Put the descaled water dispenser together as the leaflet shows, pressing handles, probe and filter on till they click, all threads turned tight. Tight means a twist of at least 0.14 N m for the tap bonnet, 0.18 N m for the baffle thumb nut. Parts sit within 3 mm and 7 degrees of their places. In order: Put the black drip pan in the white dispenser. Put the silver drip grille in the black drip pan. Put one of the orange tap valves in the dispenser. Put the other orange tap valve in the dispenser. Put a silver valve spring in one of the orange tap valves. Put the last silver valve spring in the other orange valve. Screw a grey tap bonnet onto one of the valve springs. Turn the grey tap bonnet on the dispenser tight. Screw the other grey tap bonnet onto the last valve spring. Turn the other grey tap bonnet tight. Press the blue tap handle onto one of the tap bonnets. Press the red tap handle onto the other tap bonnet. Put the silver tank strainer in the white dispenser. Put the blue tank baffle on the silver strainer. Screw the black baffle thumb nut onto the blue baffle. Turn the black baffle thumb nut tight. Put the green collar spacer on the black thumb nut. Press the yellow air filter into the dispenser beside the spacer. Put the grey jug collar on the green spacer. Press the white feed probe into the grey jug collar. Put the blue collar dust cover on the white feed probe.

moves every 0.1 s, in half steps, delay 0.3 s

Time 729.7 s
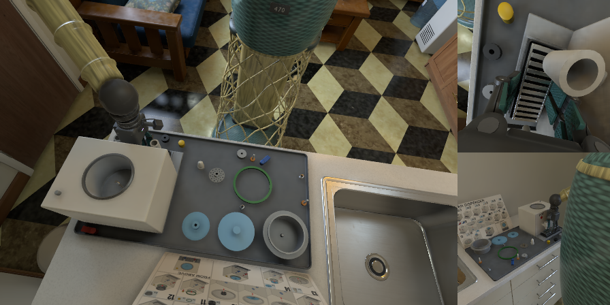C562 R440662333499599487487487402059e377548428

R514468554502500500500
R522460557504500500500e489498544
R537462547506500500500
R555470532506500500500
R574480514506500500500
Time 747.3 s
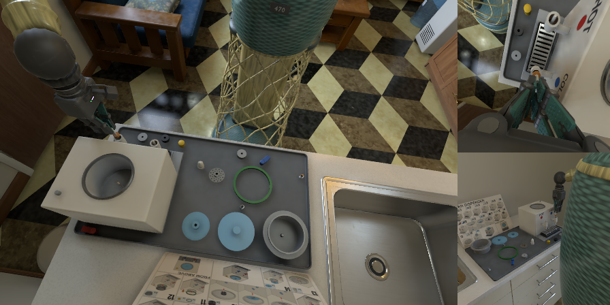C562 R421630335500600499487499401004e374543443

R502514500
R502514502
R502518502e498510500
R502522500e498514498
R500524500
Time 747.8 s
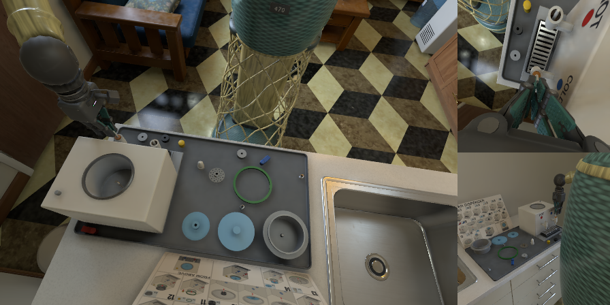C562 R421634335500600499487499401004e374544442

R500516500
hold
hold
R502500500500500502512
hold
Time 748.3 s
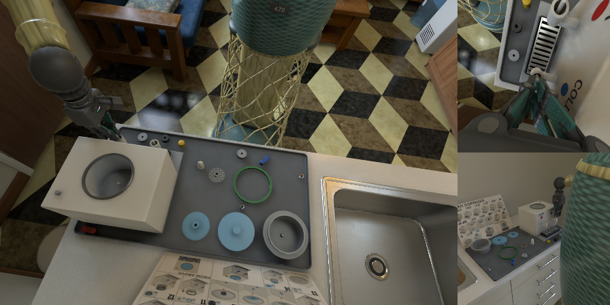C562 R421639335500600499487499401004e373546442

R502498500500500500500
hold
R502496500
R504482500
R508466500
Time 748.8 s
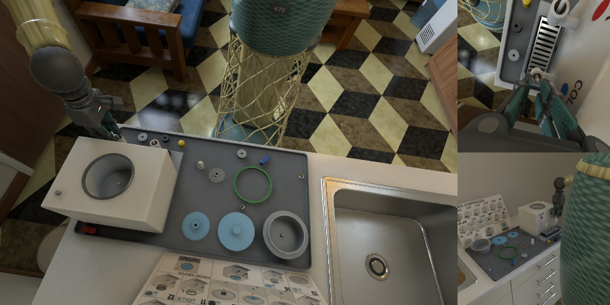C562 R421639335500600499487499401018e373546442

R524468497
R544478495500502500504
R570486490500504500500
R592490487500504500500
R606492487500504500500
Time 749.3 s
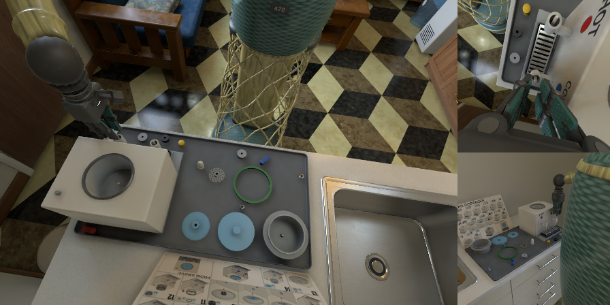C562 R426633335500600499486499401022e374543440

R610496489500504500500e528482427
R610502487500506500500e532484423
R608510485500506500500e536486419
R606518483500504500500e541492413
R603528479500504498500e545500411
